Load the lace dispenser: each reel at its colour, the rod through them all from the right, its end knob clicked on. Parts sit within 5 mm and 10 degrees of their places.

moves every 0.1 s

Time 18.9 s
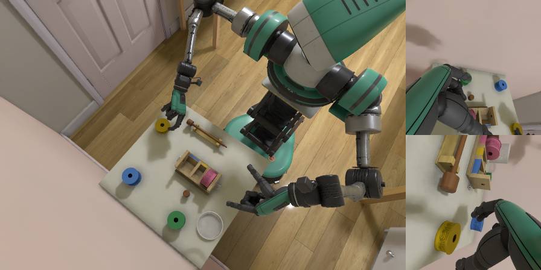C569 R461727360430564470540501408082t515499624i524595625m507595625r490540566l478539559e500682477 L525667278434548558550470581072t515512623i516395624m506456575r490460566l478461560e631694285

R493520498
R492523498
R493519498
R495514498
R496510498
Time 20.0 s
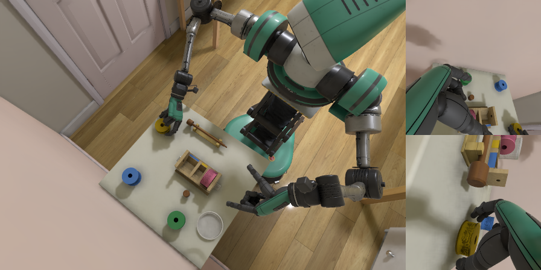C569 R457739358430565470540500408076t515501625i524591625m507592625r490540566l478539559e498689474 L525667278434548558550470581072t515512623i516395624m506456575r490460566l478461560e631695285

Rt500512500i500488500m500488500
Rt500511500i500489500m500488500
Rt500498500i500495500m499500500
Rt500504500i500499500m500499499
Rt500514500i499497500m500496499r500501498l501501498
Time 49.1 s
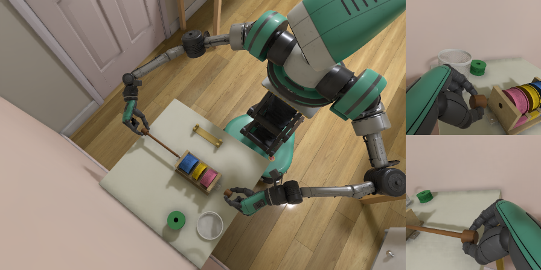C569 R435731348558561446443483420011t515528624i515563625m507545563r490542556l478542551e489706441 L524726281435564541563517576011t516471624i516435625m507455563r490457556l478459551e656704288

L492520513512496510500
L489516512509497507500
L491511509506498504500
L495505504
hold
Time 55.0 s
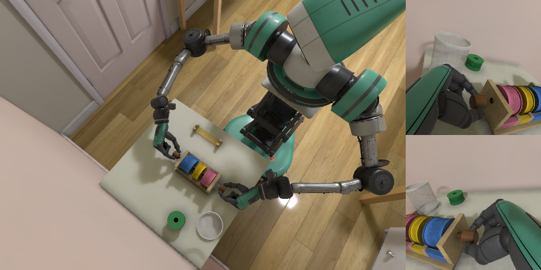C569 R470731321559560446444483419011t515528624i515563625m507545563r490543556l480537556e489708444 L519733286425551543556513582011t516471624i516435625m507455563r490457556l478459551e654715292

hold
L499499501
L498499502
R500500500 L498499502
R501500499
R502500499
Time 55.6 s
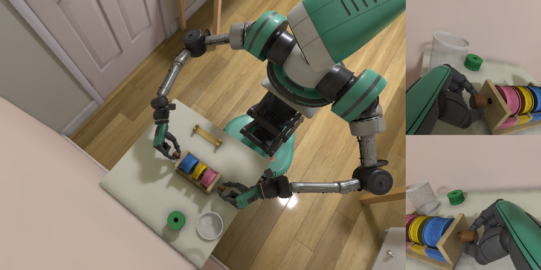C569 R471731321559560446443483419011t515528624i515563625m507545563r490543556l480537556e489708444 L518733286425551543556513582011t516471624i516435625m507455563r490457556l478459551e653716292

R503499498
R503499498
R504499497
R505500497
R505499497 L500499500
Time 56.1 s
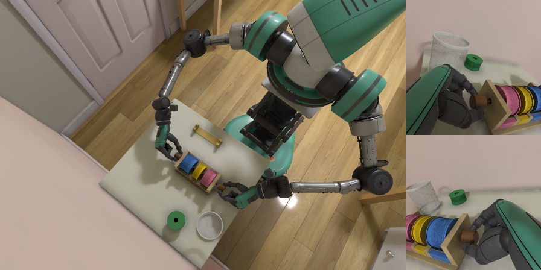C569 R473731320559560446444483419011t515528624i515563625m507545563r490543556l480537556e489708443 L518733286425551543556513582011t516471624i516435625m507455563r490457556l478459551e653716292

R504499497 L499499501
L497499502
L496500503
L496500503
L497500503
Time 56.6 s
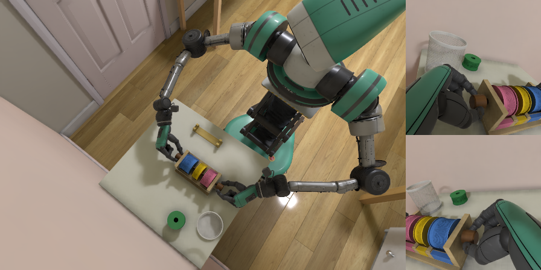C569 R473731319559560446443483419011t515528624i515563625m507545563r490543556l480537556e489708443 L517733288425551543556513582011t516471624i516435625m507455563r490457556l478459551e651717292

L497499503
L497499502
hold
hold
hold
R501500500t501515497i502487496m500499510r500498508l499502503 L499500501t503480493i503521492m500500501l500500501
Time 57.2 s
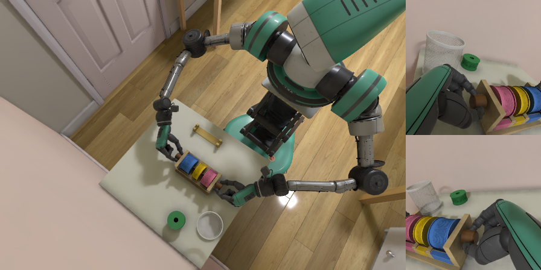C569 R473731319559560446443483419011t515528624i515563625m507545563r490542557l480537556e489708443 L516733288425551543556513582011t516471624i516435625m507455563r490457556l478459551e650717292

R502500499t502528491i504475490m500499507r500498506l499502502 L498500502t504468486i505532485r500500501
R503500498t504540483i507464482m500500502r500500502l500501499 L497500503t504465485i506534483
R505499497t505540482m500500497r500500497 L496499504t505465485i506535483r499500500
R506499496m500500497r500500497l501501497 L495499505m500500499l501500499
R507500496t507539482m500500497r500501497 L494499506t507465484i507534483r500500499
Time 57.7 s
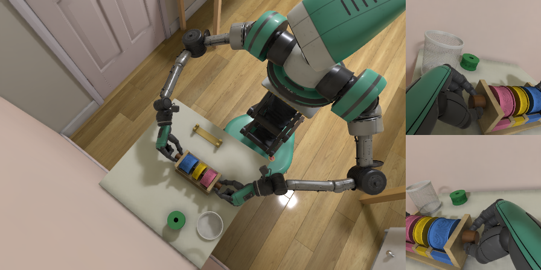C569 R474731319559560446443483420010t513529624i515563625m507544567r490541560l479539555e489708443 L515733289425551543556513582010t514470624i515436625m507455563r489457557l478459551e649718293

R507500496m500500497r500501497l500501498
hold
Rm500501498r499501498l500501498
hold
R506500496t507531488i505472488r500501499 Lt508467486i506531486
R503500498t502511497i501490497m500499500r501500500l500500501 L499500502t508472489i505526489
R499499501t500499500i499500500m500499501r501499501l500499501 L502500499t507476491i504523491
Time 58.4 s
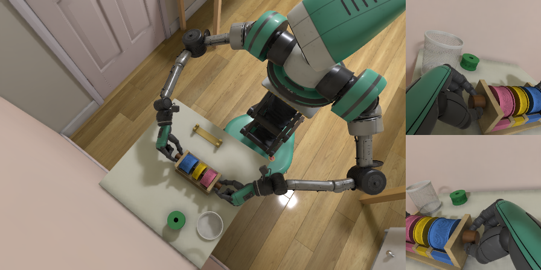C569 R474731319559560446443483420011t513528624i515564626m507545563r490543556l479540552e489708443 L515733289425551543556513582010t514471624i515436625m507455562r490457556l478459551e649718293

R499499501t499500500i500499500r500499501 L502500498t506478493i504521493
Rt499501500 L502499498t504480494i503519494
Rt503507499i501495499m499500510r499498509l501500506 Lt503481494i503518494
Rt503512498i501490498m499500508r500499507l501500505 L502499499t502482495i502517494
Rt503514497i502487497m500501502r500501501l500501500 Lt502483495i502516495
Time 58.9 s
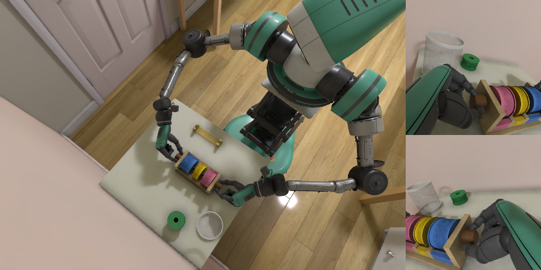C569 R473731319559560446443483419012t514528625i515566626m506543571r490540564l479539558e489708443 L515733288426551543556513582011t517471624i515436625m507455562r490457556l478459551e650717292

Rt502512497m500500497r500500497l501500497 L501500499
Rt501508498i501492498m500500498r500500499l501500499 Lt502487496i502513496
Rt500503499i500497499m500500501r500500502l500500502 Lt501496499i501505499
R501499500t500499500i500501500m500500502r500500502l500500502 L500499500t500501500i501500500
Rt500499500i500502500m500500502r500500502 Lt500501500i500499500
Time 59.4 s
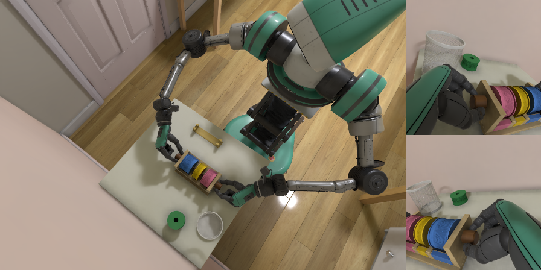C569 R473731319559560446443483419014t514527625i515566626m506544570r490541563l479540557e489708443 L515733288425551543556513582013t517473624i516434626m507455562r490457556l478459551e650717292

R501500499t500498500i500502500l500500501 Lt500501500i500498500
Rt500498500i499502500 Lt500502500i500498500
R500499501500501501500t501495500i500505500m500500501 L501500500t500506500i500494500m500500502r500501501l500501501
R496497504500501502500t501491500i500509500m500500502r500500501l500500501 L504499498499500499500t499511500i500489500m500501506r500502504l500501503
R493494509501501503500t501487499i500513499r500500502e499491507 L508496497497500498500t499514500i500485500m500502507l500502506
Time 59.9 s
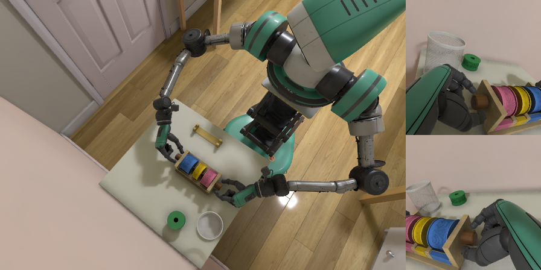C569 R472730320558561446443482420025t514519625i515574626m506544572r490541564l478540558e489708444 L516733287426552542556513582026t516481624i515425626m507456567r490459559l478460553e651717292

R491485516502501506500t501488499i500512499m500500502e498483515 L514489497494499496500t499512500m500501507r500501507
R491474523503502509500t500492500l501500501 L519482498492499494500m499500506
R493466527504503511500 L522475500490499492500r500500504l501500502
R495462526504503512500t500499500m500500501 L523469502488499491500r500500502l501500502
R498472519504503510500 L521470504488499491500
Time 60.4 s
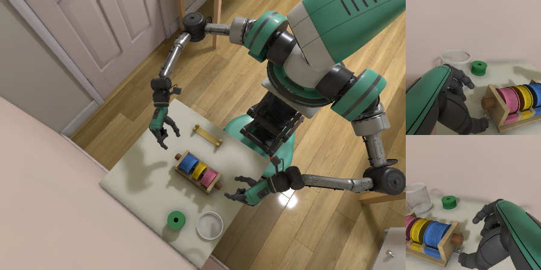C569 R468716332542574447443477422040t515509624i515584625m506544574r490541566l479539559e489696455 L528721287433568530556520580040t515491624i515416626m506457574r490460565l479461558e658708290

R500484510502502507500 L517475504489499492500r500500501l500500502
R500493504 L510484503492499494500
L504492501495499496500
R499500500501500500500 L501497500
L500498500
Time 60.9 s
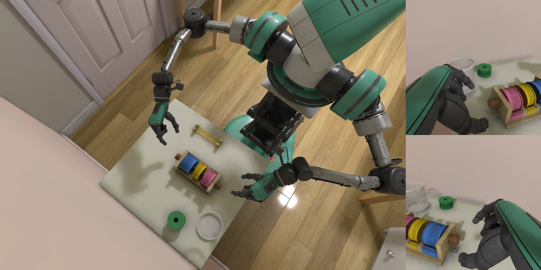C569 R468713334538576448443476422040t515509624i515584625m506544574r490541566l479539559e490693458 L532715287438576521557524579040t515491624i515416626m506457574r490460566l478461560e659703289

hold
hold
hold
hold
hold
